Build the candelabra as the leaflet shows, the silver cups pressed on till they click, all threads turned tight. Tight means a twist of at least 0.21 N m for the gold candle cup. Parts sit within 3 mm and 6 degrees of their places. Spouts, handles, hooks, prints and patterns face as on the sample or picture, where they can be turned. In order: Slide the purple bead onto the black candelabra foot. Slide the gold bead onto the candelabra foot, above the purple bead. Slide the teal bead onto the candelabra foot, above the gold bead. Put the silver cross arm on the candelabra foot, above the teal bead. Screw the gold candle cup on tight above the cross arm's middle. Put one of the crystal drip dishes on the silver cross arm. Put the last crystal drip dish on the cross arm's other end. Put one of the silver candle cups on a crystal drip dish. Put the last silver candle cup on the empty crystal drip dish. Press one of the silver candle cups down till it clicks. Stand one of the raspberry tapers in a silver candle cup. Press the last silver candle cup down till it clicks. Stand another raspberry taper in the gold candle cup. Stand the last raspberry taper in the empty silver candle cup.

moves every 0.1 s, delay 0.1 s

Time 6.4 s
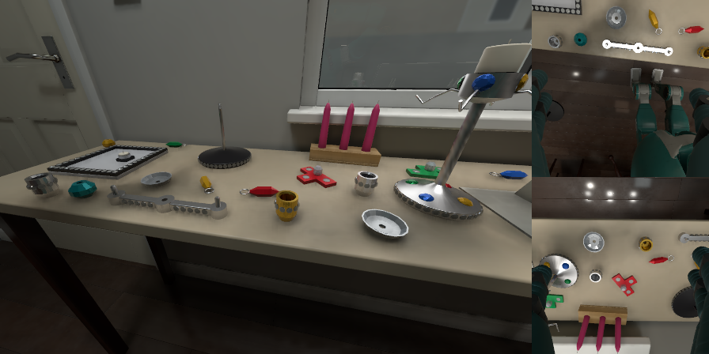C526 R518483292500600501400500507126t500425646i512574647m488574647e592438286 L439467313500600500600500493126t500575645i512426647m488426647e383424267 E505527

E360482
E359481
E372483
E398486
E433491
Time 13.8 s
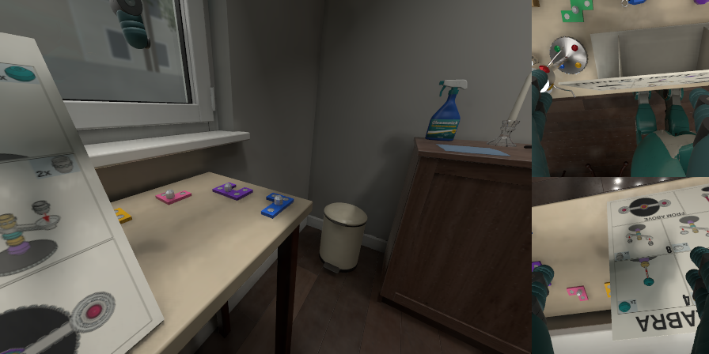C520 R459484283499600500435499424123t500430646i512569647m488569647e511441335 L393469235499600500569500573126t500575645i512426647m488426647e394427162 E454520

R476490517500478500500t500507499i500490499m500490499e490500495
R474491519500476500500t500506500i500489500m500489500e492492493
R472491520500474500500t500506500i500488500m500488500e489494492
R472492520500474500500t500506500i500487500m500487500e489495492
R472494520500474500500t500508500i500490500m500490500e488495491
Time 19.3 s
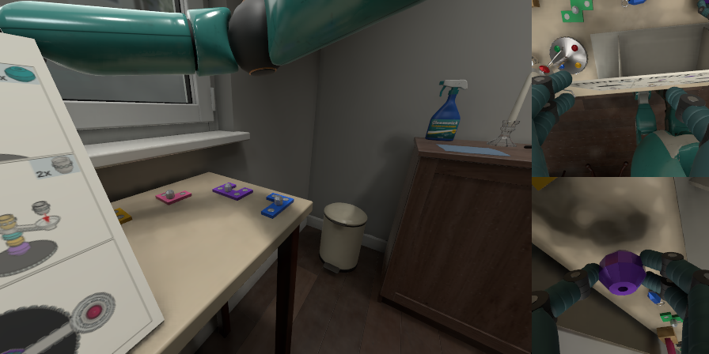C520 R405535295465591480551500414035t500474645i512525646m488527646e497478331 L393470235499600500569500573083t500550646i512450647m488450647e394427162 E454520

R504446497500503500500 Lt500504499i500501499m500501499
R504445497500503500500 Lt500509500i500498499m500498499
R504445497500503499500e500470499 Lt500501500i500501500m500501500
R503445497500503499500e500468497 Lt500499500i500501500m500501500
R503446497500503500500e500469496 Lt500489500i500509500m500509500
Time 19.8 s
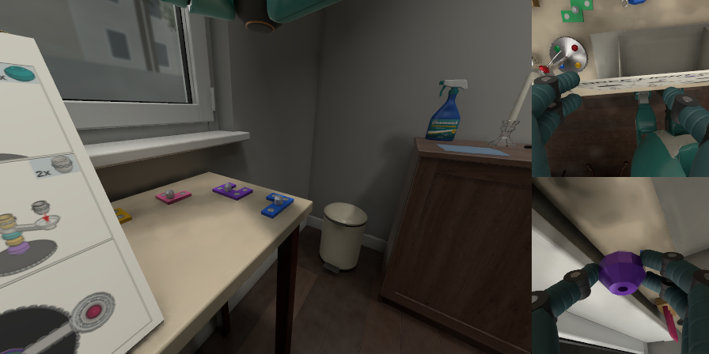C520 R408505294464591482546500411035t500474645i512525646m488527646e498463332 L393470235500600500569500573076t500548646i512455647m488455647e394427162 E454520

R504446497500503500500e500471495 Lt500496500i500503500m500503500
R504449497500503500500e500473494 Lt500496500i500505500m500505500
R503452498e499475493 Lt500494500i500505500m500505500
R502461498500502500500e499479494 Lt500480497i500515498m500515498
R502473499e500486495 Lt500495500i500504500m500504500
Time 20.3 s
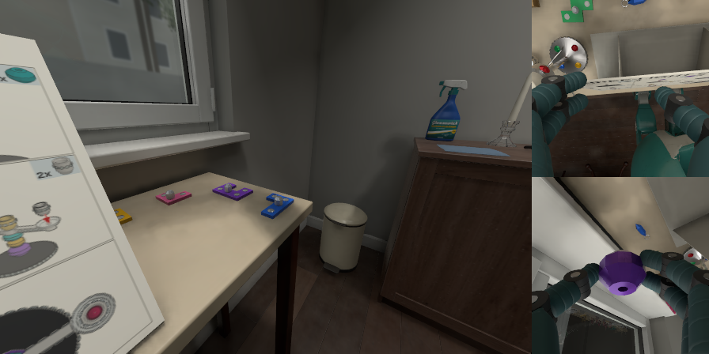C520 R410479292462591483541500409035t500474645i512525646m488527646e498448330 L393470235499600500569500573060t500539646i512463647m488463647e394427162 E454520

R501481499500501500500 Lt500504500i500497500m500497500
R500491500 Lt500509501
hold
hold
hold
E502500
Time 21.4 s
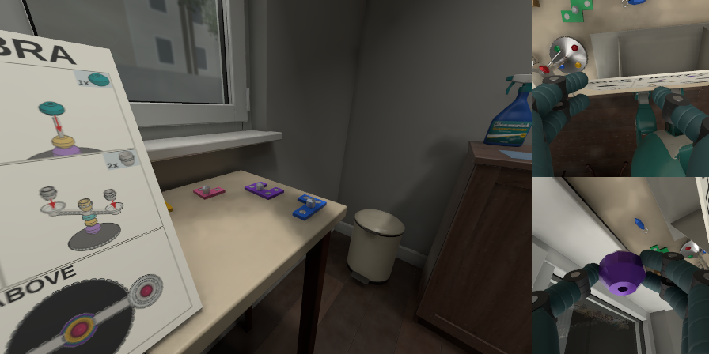C520 R426472309460591492520500402035t500474645i512525646m488527646e519443326 L398470257500600500582500557059t500539645i512463646m488463646e383427185 E466520

E638500
E631500
E609500
E575500
hold
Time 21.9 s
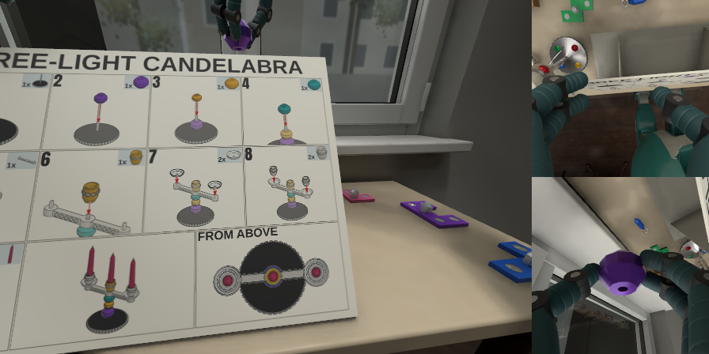C520 R494472336464591519455500411035t500474645i512525646m488527646e578444292 L439470313500600500600500493059t500539645i512463646m488463646e383427266 E505520

hold
hold
hold
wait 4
B500502500
B500504500
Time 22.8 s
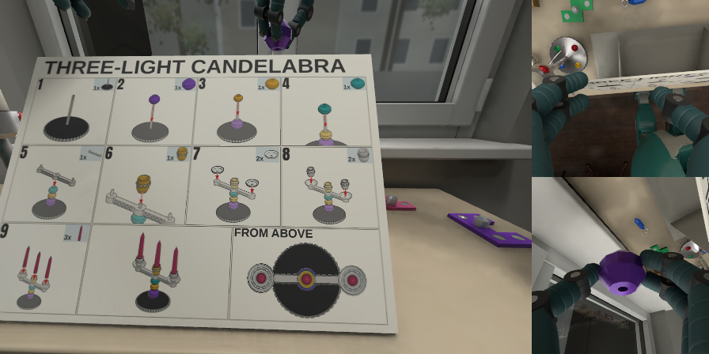C520 R505472336466591522447500416035t500474645i512525646m488527646e584444284 L448470319500600500599500484059t500539645i512463646m488463646e388427277 E510520

B499506501
B499508501
B499510501
B499511501
B499513502
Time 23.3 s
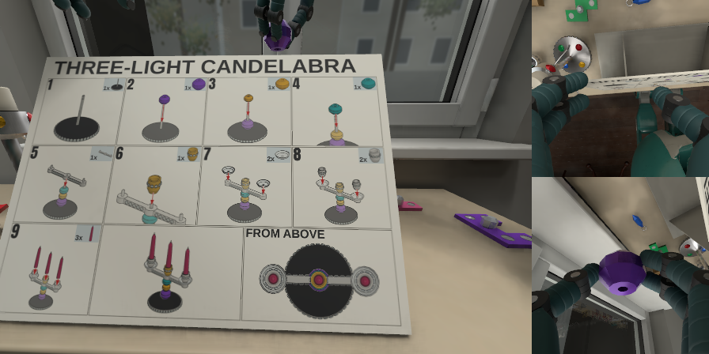C520 R505472336466591522447500416035t500474645i512525646m488527646e583444284 L448470319500600501599500484059t500539645i512463646m488463646e388427277 E510520

B499515502
B499517502
B498519503
B498521503
B498523503
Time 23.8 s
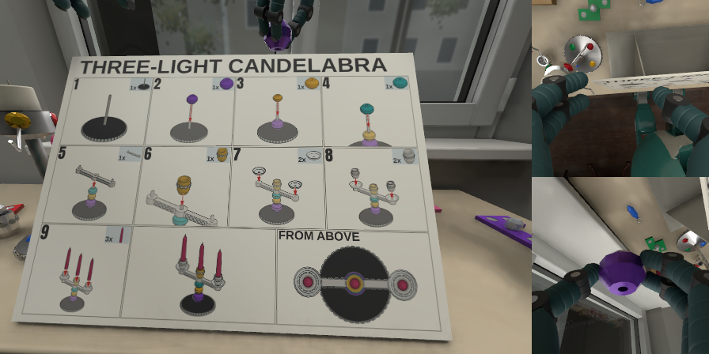C520 R505472336466591522447500416035t500474645i512525646m488527646e583444284 L448470319500600500599500484059t500539645i512463646m488463646e388427277 E510520

B498524503
B498525503
B498527503
B498529503
B497530504
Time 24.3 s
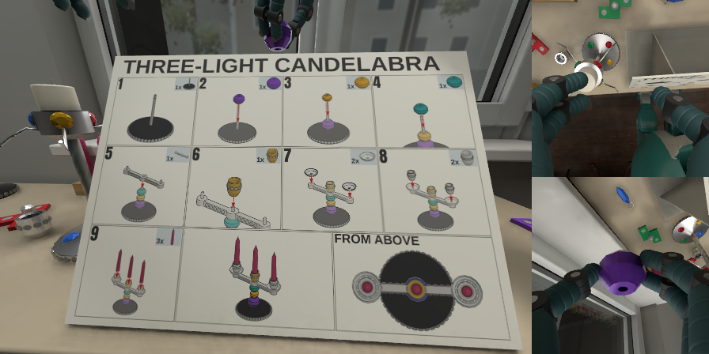C520 R505472336466591522447500416035t500474645i512525646m488527646e583444284 L448470319500600501599500484059t500539645i512463646m488463646e388427277 E510520

B497531504
R500500499 B497532504
B497534504
B497535505
B497536505
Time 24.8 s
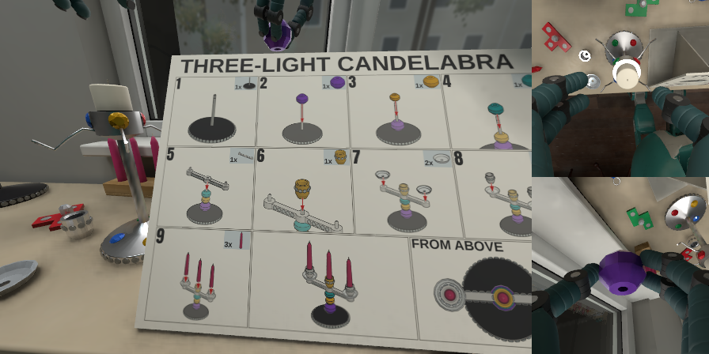C520 R505472336466591522447500415035t500474645i512525646m488527646e583444284 L448470319500600501599500484059t500539645i512463646m488463646e388427277 E510520

B497537505
Rt500513497m500487496 B497538504
B497538504
B497539505
B497539505
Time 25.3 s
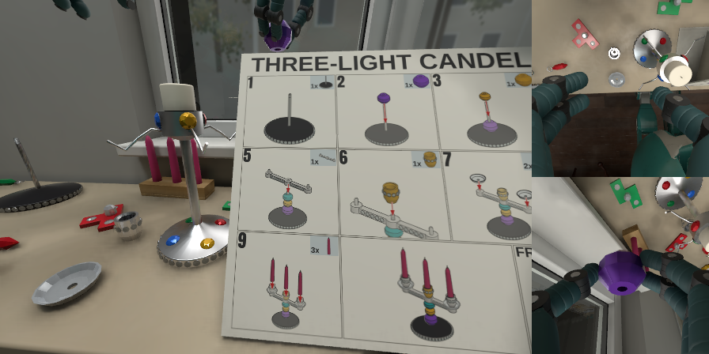C520 R505472336466591522447500416035t500474645i512525646m488526646e584444284 L448470319500600501599500484059t500539645i512463646m488463646e388427277 E510520

B496540505
B496541505
B496541505
B497541505
B497541505
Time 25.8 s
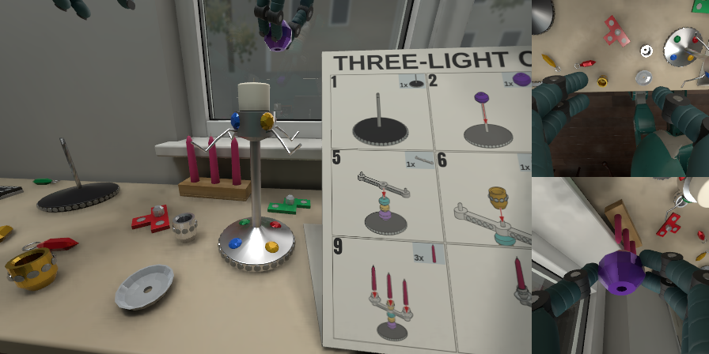C520 R505472336466591522447500416035t500473645i512525646m488526646e584444284 L448470319500600501599500484059t500539645i512463646m488463646e388427277 E510520

B497541506
B496542506
B496542505
Rt500514496i500492498m500488497 B496541505
B497540505
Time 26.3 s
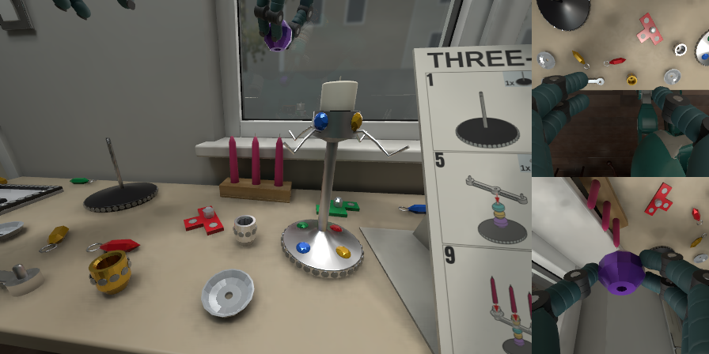C520 R505472336466591522447500416035t500473645i512525646m488526646e584444284 L448470319500600501599500484059t500539645i512463646m488463646e388427277 E510520

B497540505
B497540505
B496539505
B496538505
B497538504
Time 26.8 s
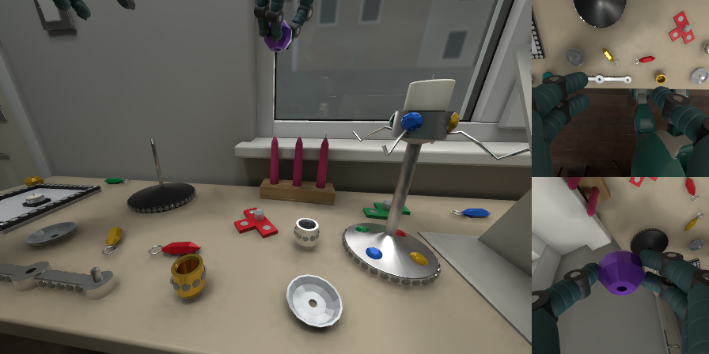C520 R505472336466591522447500416035t500474645i512525646m488526646e584444284 L448470319500600500599500484059t500539645i512463646m488463646e388427277 E510520

B497537504
B497536505
B497535505
B497533504
B497532504
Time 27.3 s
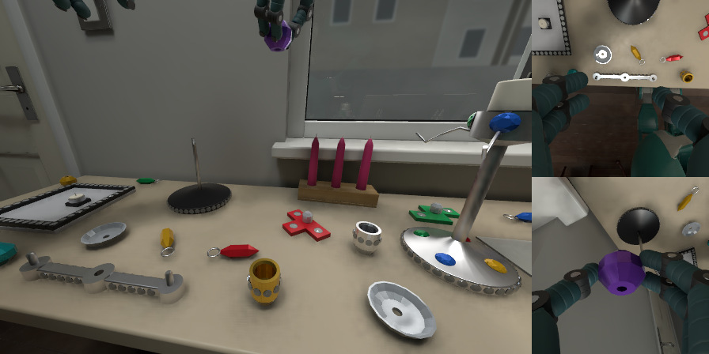C520 R505472336466591522447500416035t500474645i512525646m488526646e584444284 L448470319500600500599500484059t500539645i512463646m488463646e388427277 E510520

B497531504
B498530504
B498529503
B498527503
B498525503
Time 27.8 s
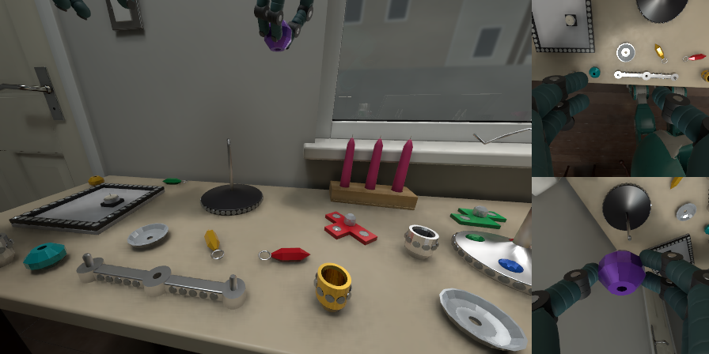C520 R505472336466591522447500416035t500474645i512525646m488526646e584444284 L448470319500600501599500484059t500539645i512463646m488463646e388427277 E510520

B498524503
B498522503
B498520503
B498519503
B498517502
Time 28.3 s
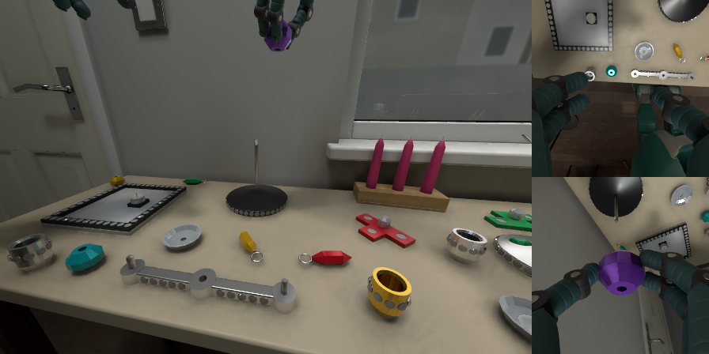C520 R505472336466591522447500416035t500474645i512525646m488526646e584444284 L448470319500600500599500484059t500539645i512463646m488463646e388427277 E510520

B499515501
B499513501
B499512502
B499510502
B500507501
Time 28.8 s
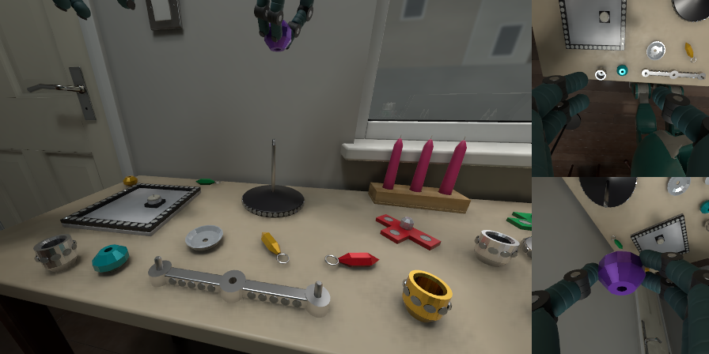C520 R505472336466591522447500416035t500474645i512525646m488526646e584444284 L448470319500600500599500484059t500539645i512463646m488463646e388427277 E510520

B500505500
B500504500
hold
hold
hold
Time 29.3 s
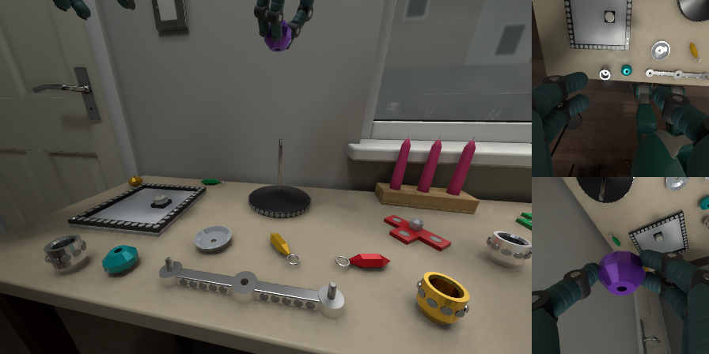C520 R505472336466591522447500416035t500474645i512525646m488526646e583444284 L448470319500600500599500484059t500539645i512463646m488463646e388427277 E510520

hold
hold
hold
R501505502500501500500 L495504505500498500500t500499500
R502511505500502500500 L491510512500495500500t500487498i500510499m500510499
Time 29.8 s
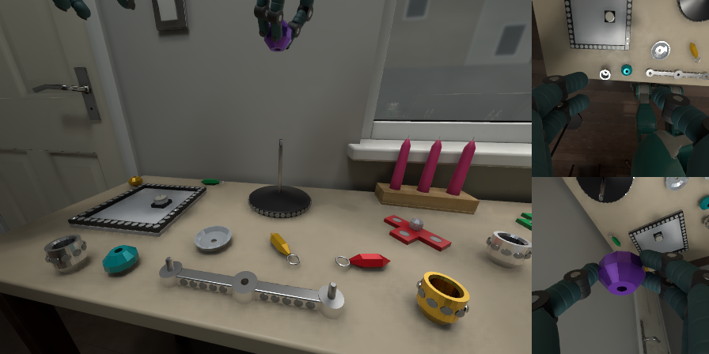C520 R505472336466591522447500416035t500474645i512525646m488526646e584444284 L448470319500600500599500484059t500539645i512463646m488463646e388427277 E510520

R502523508500504500500 L485520519500492500500t500497500i500503500m500503500
R502533509500505500500 L480528524500490500500t500485497i500512498m500512498
R503540510500505500500 L477534528500488500500t500503501i500499501m500499501
R503540510500506500500 L477536529500488500500
R503536508500505500500e503515502 L477537529500488500500
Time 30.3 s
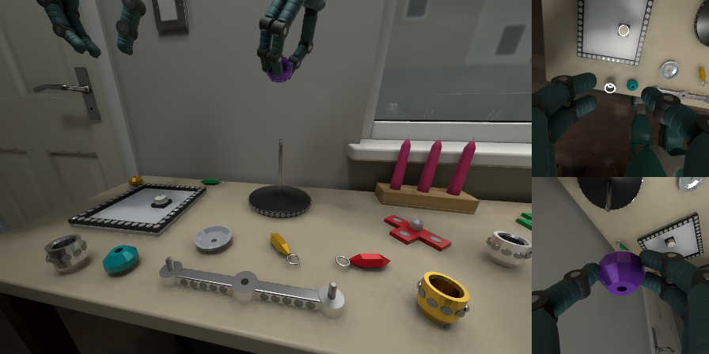C520 R506485341467591524441500419035t500474645i512525646m488526646e585451286 L440481329500600500600500499039t500528644i512471645m488471645e386432278 E510520

R502529506500504500500e502510501 L477537528501488500500
R502520505501503500500 L478537528501487500500
R501513503501502500500 L478537528501487500500
L478538528500487501500e507509512
R500502500 L477537528500488501500
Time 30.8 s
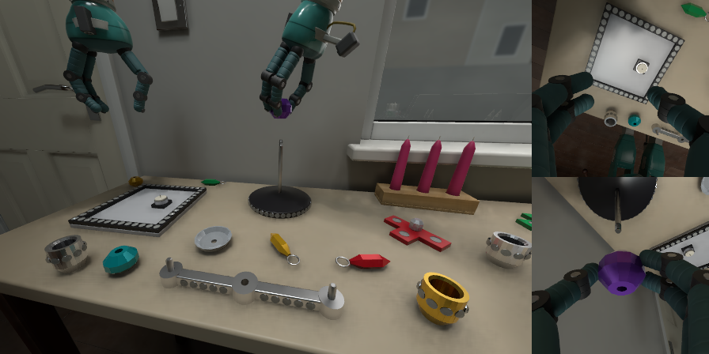C520 R507500344469591527435501424035t500474645i512525646m488526646e586457286 L427501344500600500598500522050t500534646i512467647m488467647e386439283 E510520

L477537528501488500500
L477537527501487500500
L478537527501488500500
L480536526501488500500
L482531523500490500500
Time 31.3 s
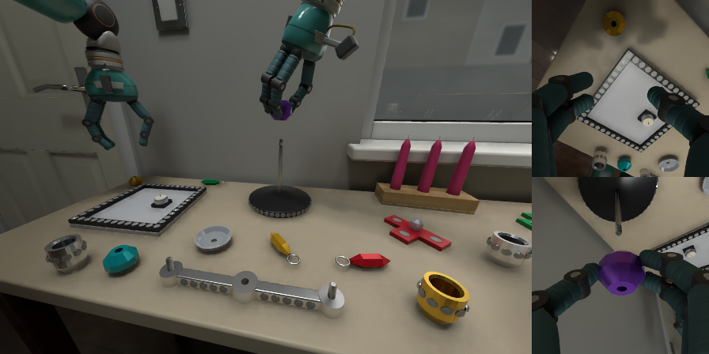C520 R507500344469591527435501424035t500474645i512525646m488526646e586457286 L415521359500600499590500544050t500534646i512467647m488467647e391446291 E510520

L485525519500491500500
L489518514501494501500
L493512509501496501500
L496506504
L499502501
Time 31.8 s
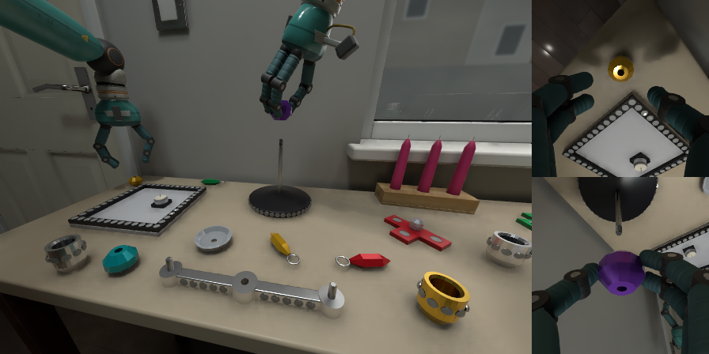C520 R507500344469591527435501424035t500474645i512525646m488526646e586457286 L408533368500600500583500556050t500534646i512467647m488467647e397455298 E510520

hold
hold
hold
R501508501 L500508501t500496500i500505500m500505500
R501517501499500499500 L501517501t500495500
R501521500 L502525501t500495500i500505500m500505500e506510506
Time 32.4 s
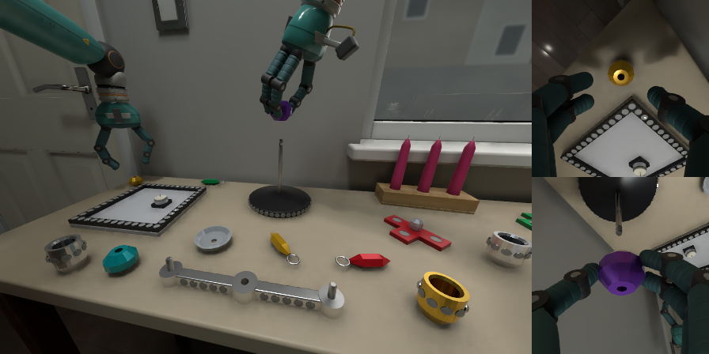C520 R507501344469591527435501424035t500474645i512525646m488526646e587458286 L408535369500600500582500557049t500534646i512468647m488468647e397456298 E510520

R500517501 L501527501t500498500i500502500m500502500
R501512500 L500523500t500493499i500505499m500505499
R500508500 L499516500t500495500i500506500m500506500
R500505500 L500507500t500495500
R500505500 Lt500496500i500505500m500505500
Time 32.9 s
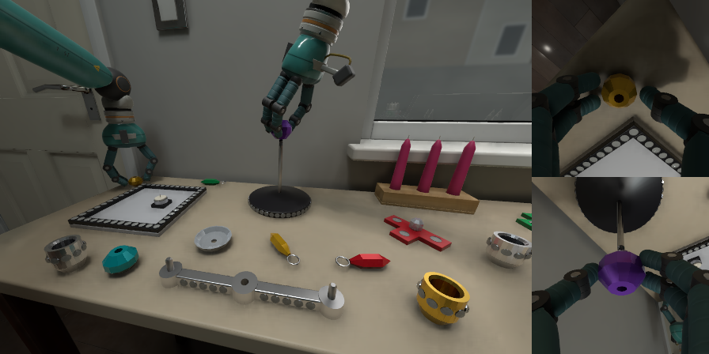C520 R507509344470592526435501424035t500474645i512525646m488526646e587462287 L408547369500600500582500557034t500526645i512475646m488475646e399461301 E510520

R500503500 L500500500t500495500i500505500m500505500
R500502500 Lt500499500i500505500m500502500
Lt500498499i500502499m500502499
Lt500492497i500505498m500506498
R500501500 Lt500488496i500506497m500508497
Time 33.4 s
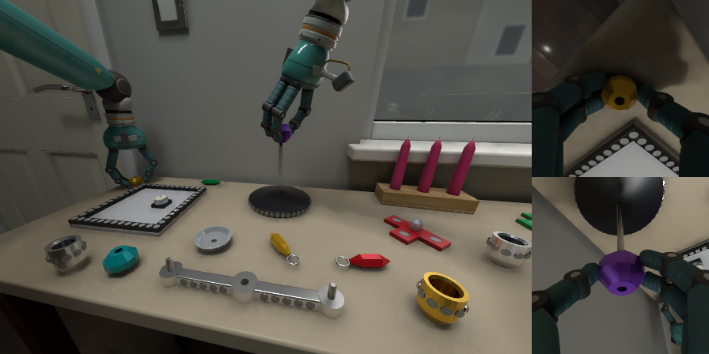C520 R507511344470592526435501424035t500474645i512525646m488526646e587463287 L408547369500600500582500557028t500524646i512480647m488478647e399462301 E510520

R500507500 Lt500489497
R500516500 Li500507498
R500526500 Lt500491497
R500533500t500515495i500493499e501514500
R500537500501500500500
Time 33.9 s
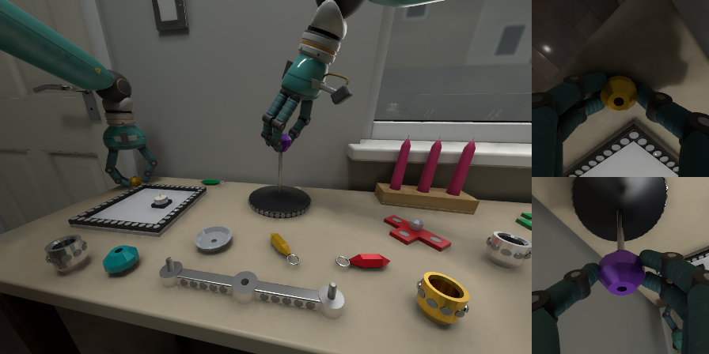C520 R508517345470592526435501424035t500474645i512525646m488526646e587466287 L408547369500600500582500557026t500522645i512480646m488479646e399462301 E510520

R499537500
R499534499
R500529500
R500522500
R500514500t500510497i500493499m500490498
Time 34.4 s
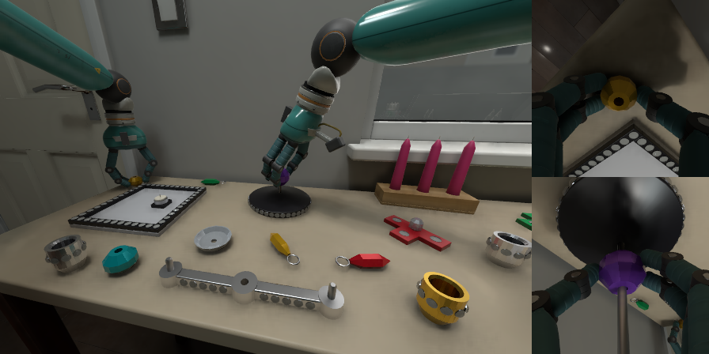C520 R508536345470592527435501424035t500474645i512526647m488527646e587475287 L408547369500600500582500557026t500522645i512480646m488479646e399462301 E510520

R500506500t500504499i500498499m500497499
Rt500499500i500501500m500501500
Rt500498500i500502500m500502500
Rt500497500i500503500m500503500
Rt500496500i500505500m500504500
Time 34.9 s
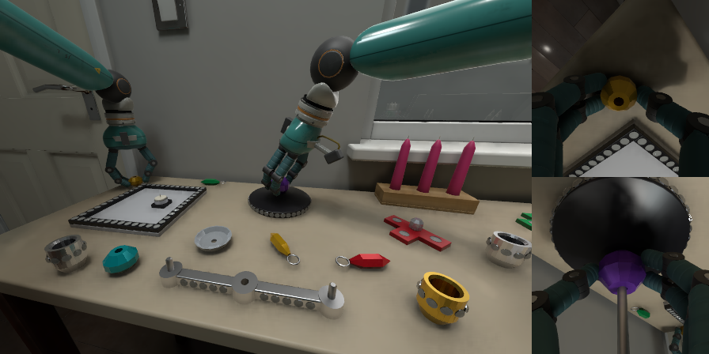C520 R508539345470591527435501424038t500472645i512527647m488528646e586477287 L408547369500600500582500557026t500522645i512480646m488479646e399462301 E510520

Rt500494500i500506500m500505500
Rm500503500
hold
R500498499 L500498500
R502493497 L501491500
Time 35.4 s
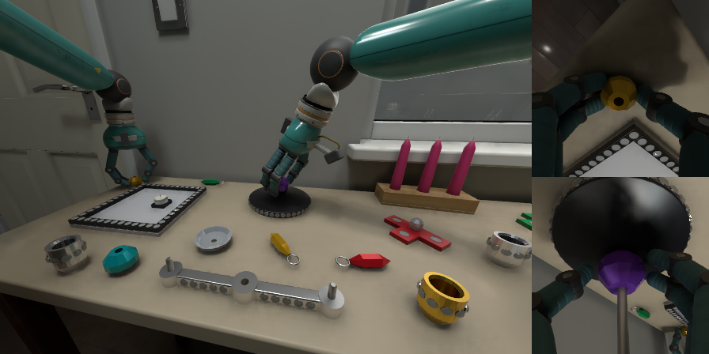C520 R508539345470591527435501424050t500466645i512533647m488533646e586477287 L408547369500600500582500557026t500522645i512480646m488479646e399462301 E510520

R505487494499499499500 L503481499500499500500
R507481483498496498500 L512469497500498500500
R509477472497493497500i500499500e514480495 L521463494500497500500
R511473463495492495500t500504500i500497500m500497500 L532463492500496500500
R512472458495491494500t500502500i500498500m500499500 L540467489500496500500
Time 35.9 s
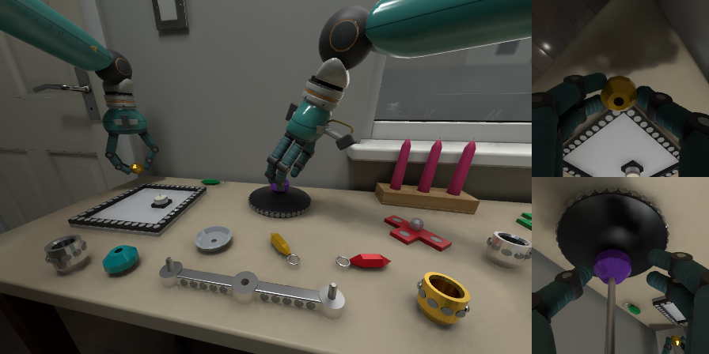C520 R510532338471593524439501421050t500466645i512533647m488533646e591472285 L413536368500600500581500559026t500522645i512480646m488479646e398455299 E510520

R512473456495491494500t500505499i500496499m500496499 L545472488500497499500e508478499
R512475456495491494500t500500501i500499500m500500501 L547476488500497499500
R510477460496492495500t500499500 L549479487499496500500
R508482467496493496500i500501500m500501500 L549482486499496500500
R506486477497495497500i500501500 L550482487500497500500
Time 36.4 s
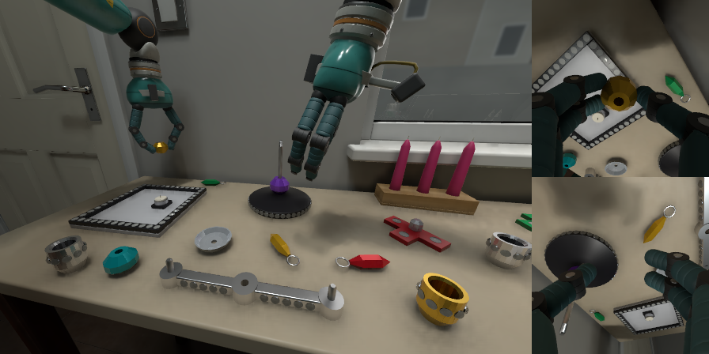C520 R517518315479597512452501412045t500468646i512530647m488531647e599461280 L436521362500600500577500564026t500522645i512480646m488479646e402444298 E510520

R504492485498497498500 L550483487500497500500
R502496493 L550485487499497500500e525487506
L551486487499496500500
L551486487500496499500
L551486486500497499500
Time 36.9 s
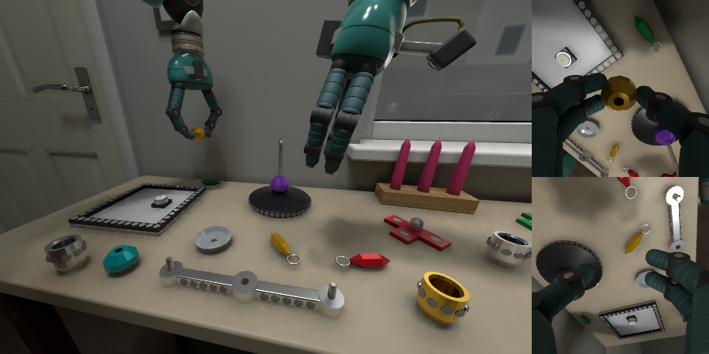C520 R519514307481598509457500410047t500467645i512531646m488531646e601458279 L463512355499600500572501569026t500522645i512480646m488479646e414437302 E510520

L550488486500497500500
L551488487500497500500
L551488487500496500500e537492503
L549488487500496500500e539491501
L543490488500497500500
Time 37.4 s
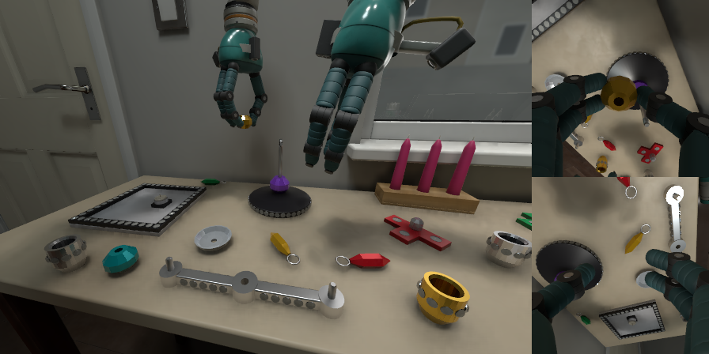C520 R519514307481598509457500410047t500467645i512531646m488531646e601458279 L491505347499600500568500573026t500522645i512480646m488479646e432433304 E510520

L536492490500498499500
L526495493
L517497496500499500500
L508498498500499500500
hold
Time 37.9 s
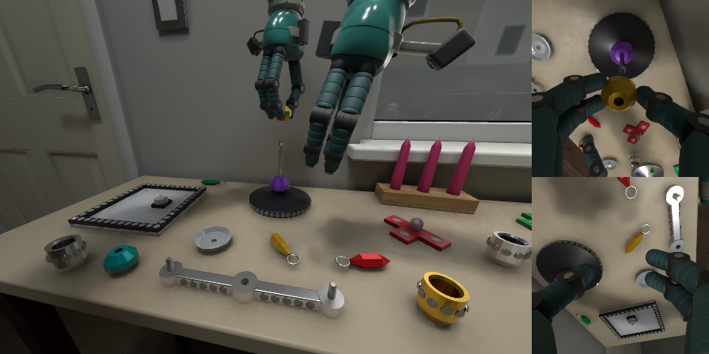C520 R519514307481598509457500410047t500467645i512531646m488531646e601458279 L508502343499600500565500576026t500522645i512480646m488479646e445432304 E510520

hold
hold
L499505501
L498510502
L497515503
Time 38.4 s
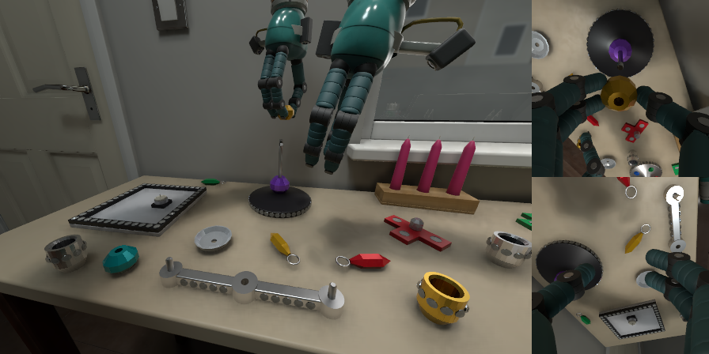C520 R519514307481598509457500410047t500467645i512531646m488531646e601458279 L508502343500600500565500576026t500522645i512480646m488479646e446432304 E510520

L497517503
L498515503
L498511502
L499508501
L499507500
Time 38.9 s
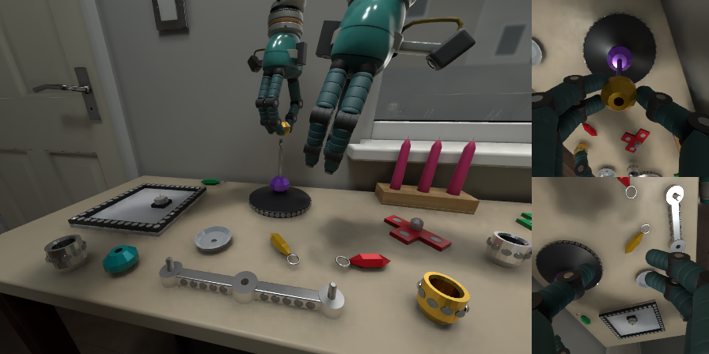C520 R519514307481598509457500410047t500467645i512531646m488531646e601458279 L507509344500600500565500576026t500522645i512480646m488479646e445436306 E510520

L500506500
L500505500
L500503500
hold
hold
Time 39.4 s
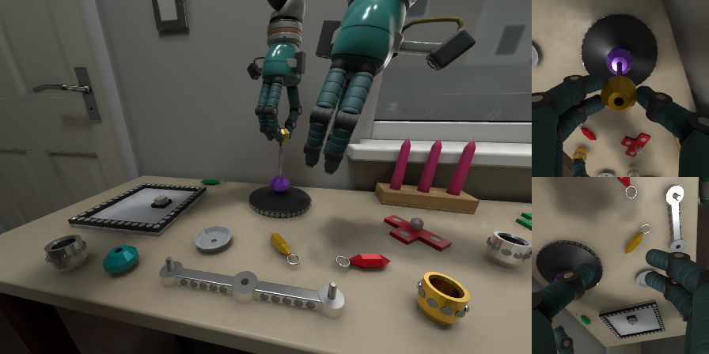C520 R519514307481598509457500410047t500467645i512531646m488531646e601458279 L507512344500600500565500576026t500522645i512480646m488479646e445437307 E510520

L500507500
L500516500
L500526500
L500531500
L500531499
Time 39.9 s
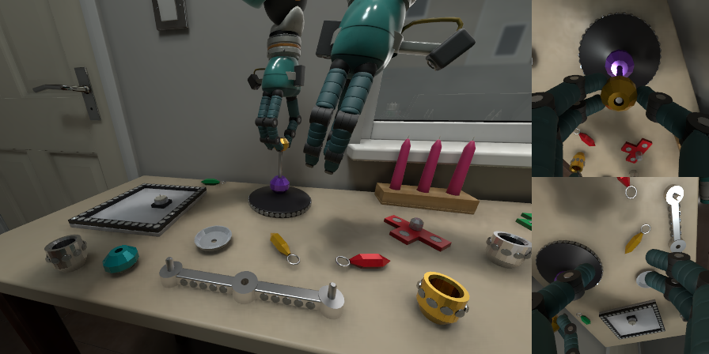C520 R519514307481598509457500410047t500467645i512531646m488531646e601458279 L507519344500600500565500576026t500522645i512480646m488479646e445440308 E510520

L500527500e504512503
Re499496500 L500521500e504509501
L500513500t500493498i500505499m500506499e504506502
L500505500t500498500i500502500m500502500
Lt500501500i500499500m500499500
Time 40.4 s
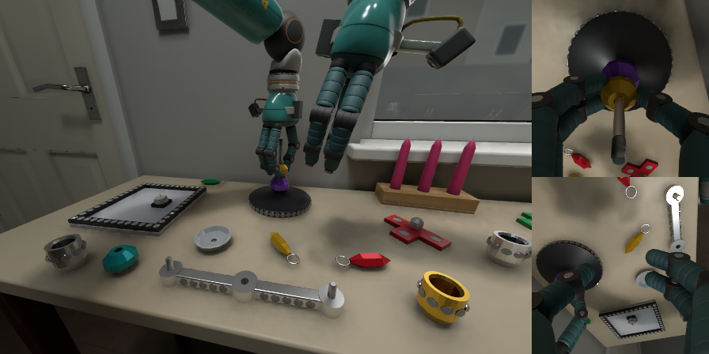C520 R519514307481598509457500410047t500467645i512531646m488531646e601457279 L507531344500600500565500576026t500522645i512480646m488479646e447446309 E510520

Lt500502500i500498500m500498500
Lt500503500i500497500m500497500
Lt500504500i500496500m500496500
Lt500504500i500495500m500496500
hold
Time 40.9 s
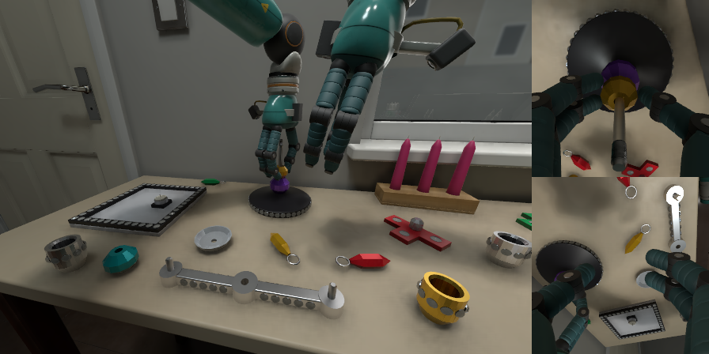C520 R519514307481598509457500410047t500467645i512531646m488531646e601457279 L507532344500600500565500576034t500527646i512476647m488475647e447446309 E510520

L500498500t500503500i500496500m500497500
L500491500t500509500i500491500m500491500
L500481500t500508500
L499467500
L498456499
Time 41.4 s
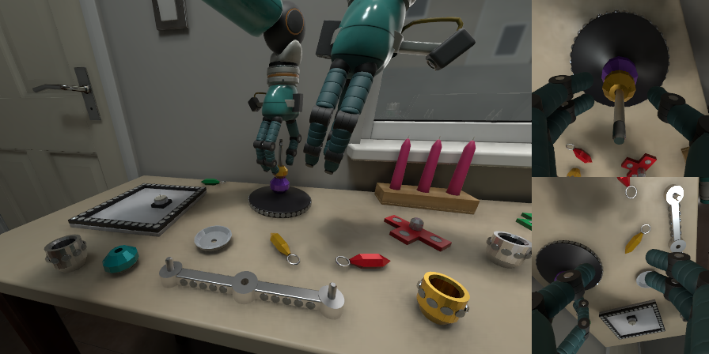C520 R519514307481598509457500410047t500467645i512531646m488531646e601457279 L507526344500600500565500576052t500535646i512466647m488466647e446444309 E510520

L496451496
L492450493
L486453489
L479458484e476473486
L472472477e467477485
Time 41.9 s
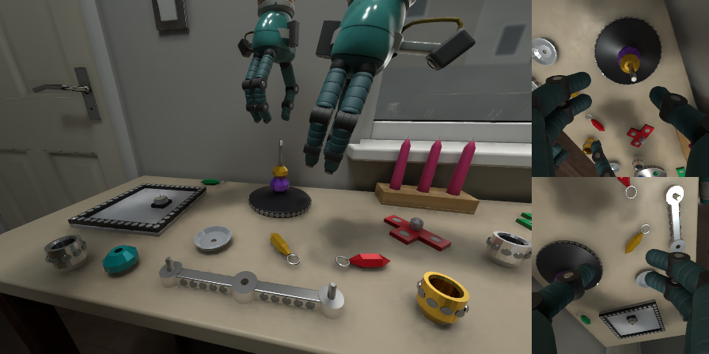C520 R519514307481598509457500410047t500467645i512531646m488531646e601457279 L502501340500600501565500576054t500536646i512465647m488465647e440432304 E510520

L466487472e461484486
L463503470e458492487
L463514469e459497487
R500500500500500499500 L463522469e461502488
L465526471e464505488
